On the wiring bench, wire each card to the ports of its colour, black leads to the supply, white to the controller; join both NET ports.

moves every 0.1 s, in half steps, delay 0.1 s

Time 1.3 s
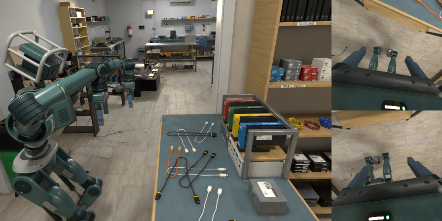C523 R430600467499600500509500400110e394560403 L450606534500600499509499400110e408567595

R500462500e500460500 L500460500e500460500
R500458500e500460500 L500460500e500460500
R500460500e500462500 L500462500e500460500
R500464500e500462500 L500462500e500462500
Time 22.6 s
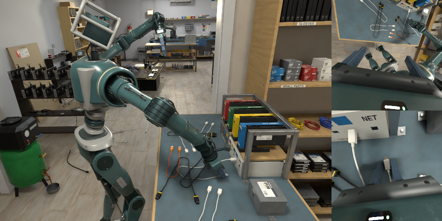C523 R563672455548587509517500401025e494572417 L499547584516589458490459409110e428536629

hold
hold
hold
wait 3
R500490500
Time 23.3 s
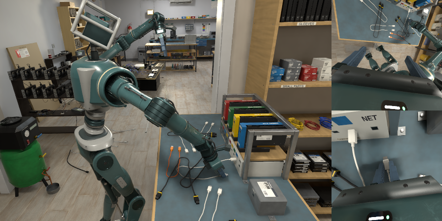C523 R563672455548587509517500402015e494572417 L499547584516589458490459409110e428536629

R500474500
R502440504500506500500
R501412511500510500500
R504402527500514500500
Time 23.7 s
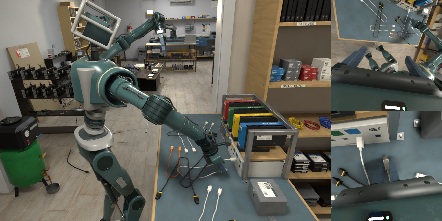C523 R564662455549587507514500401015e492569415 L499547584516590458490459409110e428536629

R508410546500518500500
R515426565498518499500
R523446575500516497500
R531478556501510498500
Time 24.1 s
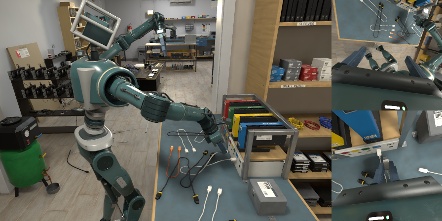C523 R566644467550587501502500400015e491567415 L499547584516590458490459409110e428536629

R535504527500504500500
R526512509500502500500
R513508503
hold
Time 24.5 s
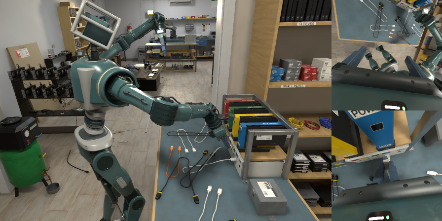C523 R572644473550587499498500400015e497573420 L499547584516590458490460409110e428536629

R500500500
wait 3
R501500498
R505500497
R507500495
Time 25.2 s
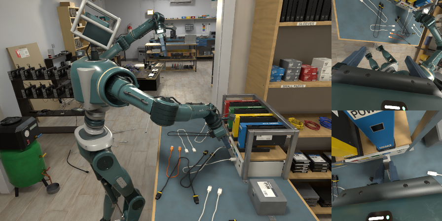C523 R573644473550587499498500400015e498573420 L499547584516589458490459409110e428536629

R507500495
R508500496
R508500496
R507500495
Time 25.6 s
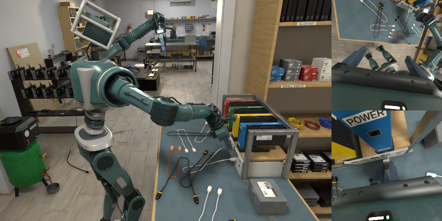C523 R574644472550587499498500400015e498573420 L499547584516589458490459409110e428536629

R507500495
R508500496
R508500499
R510500501
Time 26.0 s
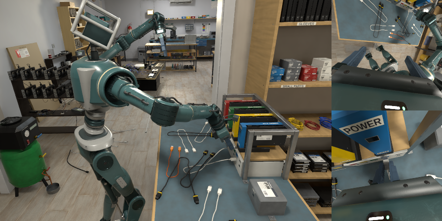C523 R576645471550587499498500400015e498573420 L499547584516589458490459409110e428536629

R511500499
R511500499
R511500499
R514500499
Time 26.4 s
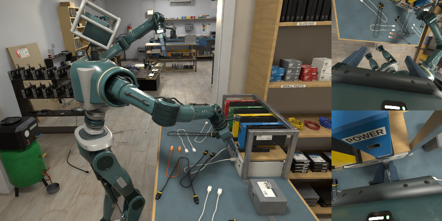C523 R578645471550587499498500400015e499574421 L498547584516589458490459409110e428536629

R517500499
R520500498
R523500498
R520500498
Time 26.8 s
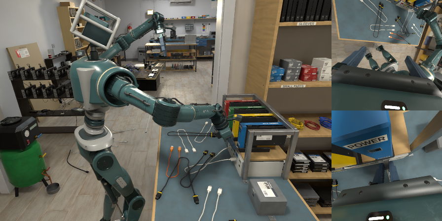C523 R579644471549587499498500400015e500575422 L498547584516589458490459409110e428536629

R517500499
hold
hold
R507500498
R500500500
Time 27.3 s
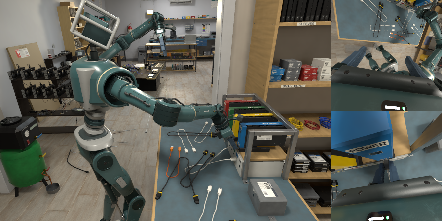C523 R580644471548587499498500400015e500575423 L498547584516589458490459409110e428536629

R498500499
hold
hold
R500500500501500498510
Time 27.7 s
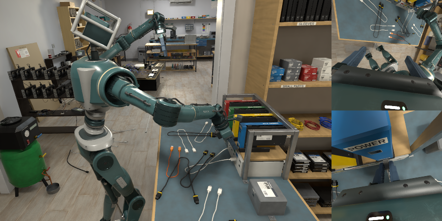C523 R580645471550587499498500400015e500575422 L499547584516589458490459409110e428536629

hold
hold
hold
hold
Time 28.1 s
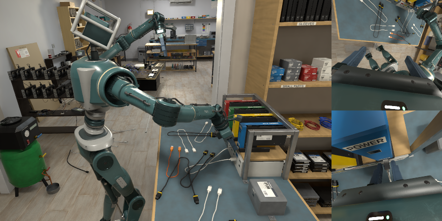C523 R580644471550586500498501400025e500575422 L499547584516589458490459409110e428536629

hold
R492492501499500502500
R482480503499498502500
R461466514497484500500
R443458530498470499500
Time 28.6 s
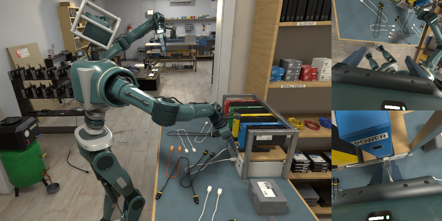C523 R577642471550587500501500400025e499574421 L499547584516589458490459409110e428536629

R446472548500458500500
R459498557500450500500
R469522558499446502500
R474538552499446502500
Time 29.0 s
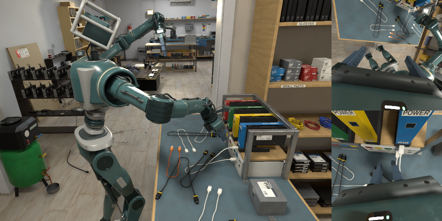C523 R566638482547587516534499406025e494569417 L499547584516589458490459409110e428536629

R481548544500446500500
R482556537500446500500
R484564531500446500500
R488568527500448500500
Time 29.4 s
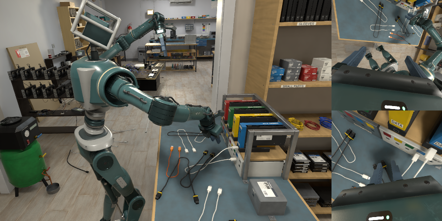C523 R561649491536587534569499428025e496572419 L499547584516589458490459409110e428536629

R489564522500462500500
R491552516498476499500e519518518
R495532509
R499512504500498500500
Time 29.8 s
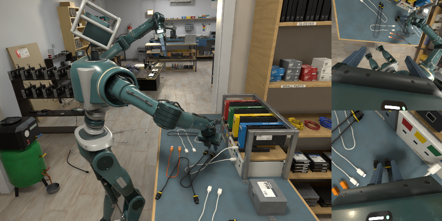C523 R559662496527587542585499447025e500578423 L499547584516590458490459409110e428536629

R497506500
R500502500500500500500
hold
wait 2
R500512497495504503500
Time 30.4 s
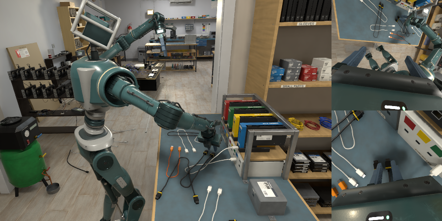C523 R559663496526587542585500448025e501578424 L499547584516589458490459409110e428536629

R498524496491510508500
R498534499489512509500
R498536499489510509500
R498528499493506505500
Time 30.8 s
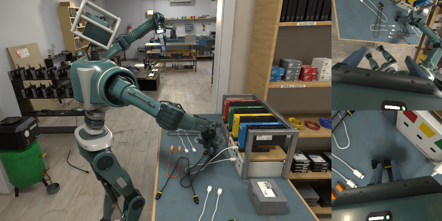C523 R558668496525590535582500443025e503581426 L499547584516589458490459409110e428536629

R500516500
hold
hold
R500500500500500500475
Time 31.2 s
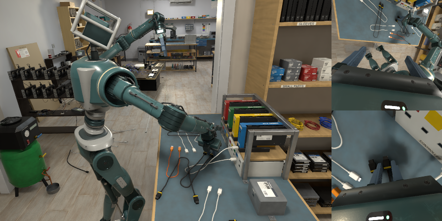C523 R558672496524592532580500440025e504583428 L499547584516589458490459409110e428536629

hold
hold
hold
hold
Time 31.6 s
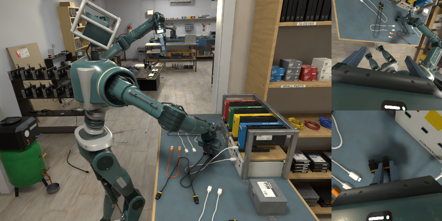C523 R558672496523592532580500440017e504583428 L499547584516589458490459409110e428536629

hold
R500486500
R500470500500502500500
R501438498503516500500
R501408498504532498500
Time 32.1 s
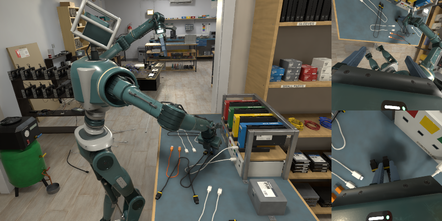C523 R558667495524592532579500439017e504582427 L499547584516589458490459409110e428536629

R502398494503542497500
R503404490503548497500
R507410480504550495500
R509414468504550495500
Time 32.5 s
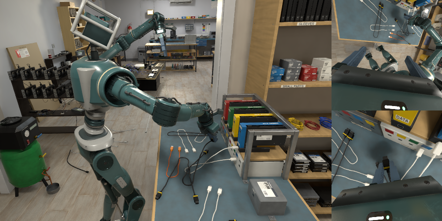C523 R559645494536590523554500416017e499574422 L499547584516589458490459409110e428536629

R512420455504552495500
R517428443501552496500
R527434431501550496500
R535444428501544496500
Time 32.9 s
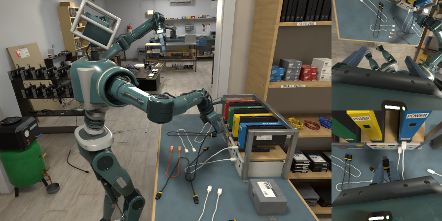C523 R563628483546588508518500402017e495569417 L499547584516589458490459409110e428536629

R542472447500530497500
R543500471498516499500
R530510489
R514508499
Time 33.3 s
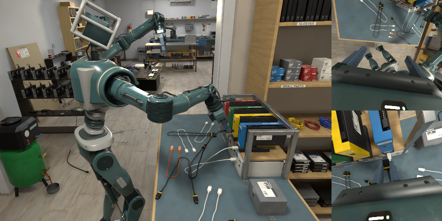C523 R571623473549587499498500400017e494568417 L499547584516590458490459409110e428536629

R504502501
hold
hold
hold
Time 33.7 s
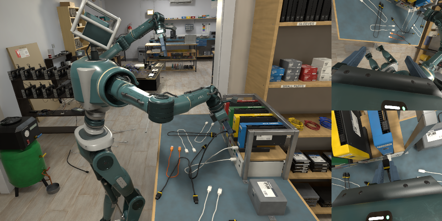C523 R573624473549587499498499400017e495569418 L499547584516589458490459409110e428536629

hold
R501500498
R505498497
R510498495
R511498496501502498500
R508498496
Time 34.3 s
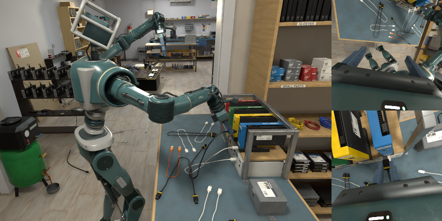C523 R573623472549587499498499400017e496569418 L499547584516589458490459409110e428536629

R510496495
R510496495
R510500498
R510500501
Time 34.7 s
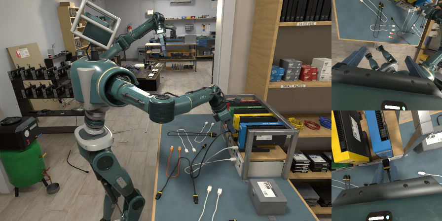C523 R576623471549587499497500400017e496569418 L499547584516589458490459409110e428536629

R511500499
R511500499
R510500501
R513500500
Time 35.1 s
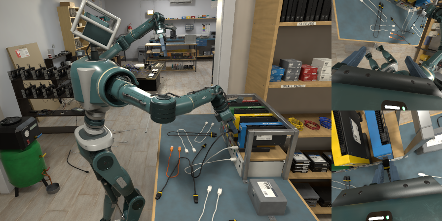C523 R578623471549587499497500400017e497570419 L499547584516589458490459409110e428536629

R516500500
R518500500
R521500500500500497500
R518500500
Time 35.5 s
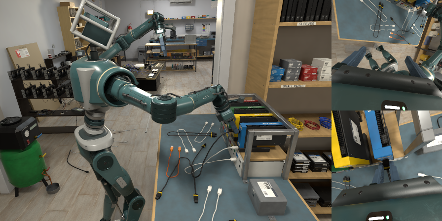C523 R579623471548587498497500400017e498571420 L498547584516589458490459409110e428536629

R516500500
hold
hold
R506500500
R497500500
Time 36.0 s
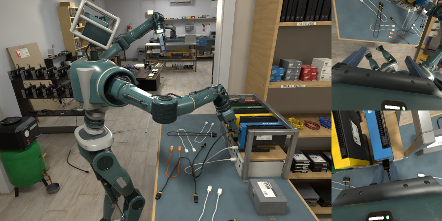C523 R580623471548588498498499400017e499571421 L498547584516589458490459409110e428536629

hold
R496500502
hold
hold
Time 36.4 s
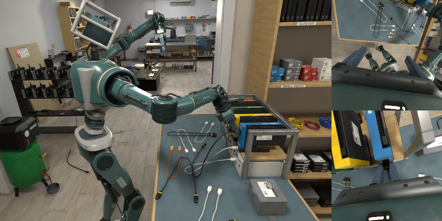C523 R580623471550587498497500400017e498571420 L499547584516590458490459409110e428536629

hold
R497500500500500500510
hold
hold
hold
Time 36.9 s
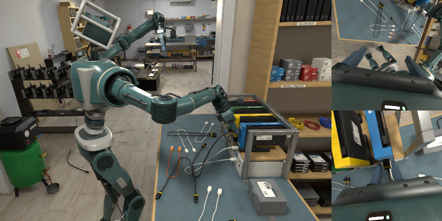C523 R579623471550587498497500400027e498571420 L499547584516589458490459409110e428536629

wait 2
R492490501
R480480504499498502500
R455470528500490500500
R434468556500478500495
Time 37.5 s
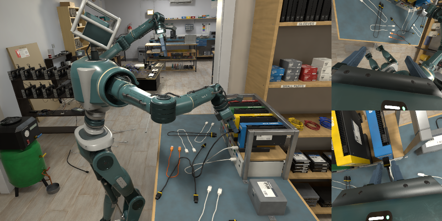C523 R578621471550587498498499400027e497570419 L499547584516590458490459409110e428536629

R433488579499468502500
R442512593499462502500
R450530596500458500500
R452540593500454500500
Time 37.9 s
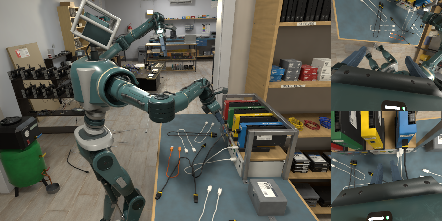C523 R563618487549587509520499402022e497570419 L498547584516589458490459409110e428536629

R457554584498452499500
R463568574498454499500e525518524
R471584559500454500500
R481594544500456500500
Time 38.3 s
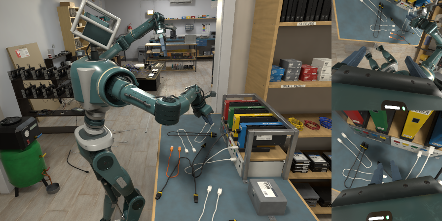C523 R555628504544587523549498413022e502574423 L499547584516590458490459409110e428536629

R484606531498458499500
R488606524498462499500
R490590518500474500500
R492566512500486500500
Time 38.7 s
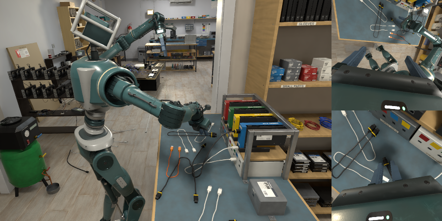C523 R550652514533587537577497437022e505581428 L499547584516590458490460409110e428536629

R495538506500494500500
R497516503
hold
hold
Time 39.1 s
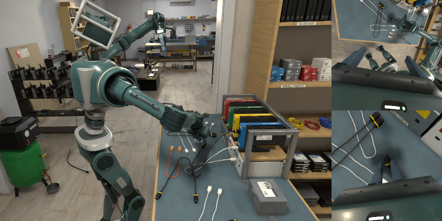C523 R548662516531587539581497442022e506585430 L499547584516590458490459409110e428536629

hold
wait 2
R500494500497498495506
R500488500489498488500
R496480502483496477500
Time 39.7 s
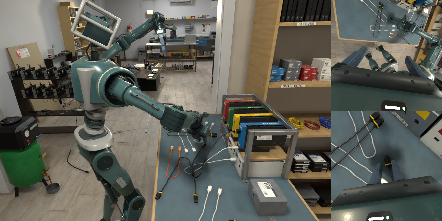C523 R548662516532587538582496442027e506584430 L499547584516589458490459409110e428536629

R492478506479494469500
R494496508482494474500
R494518508487496484500
R496520505494498492500
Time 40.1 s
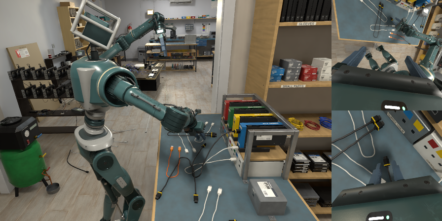C523 R547659517548584527581471449028e507586432 L499547584516589458490459409110e428536629

R499512502
hold
hold
hold
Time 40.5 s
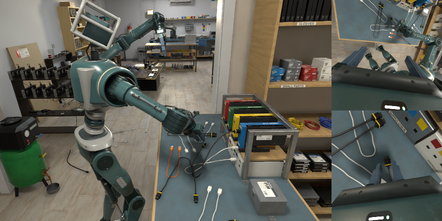C523 R547662517549583526580468449028e508589434 L499547584516589458490459409110e428536629

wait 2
R506512502e506500508
R515524504
R516532503
R513536498
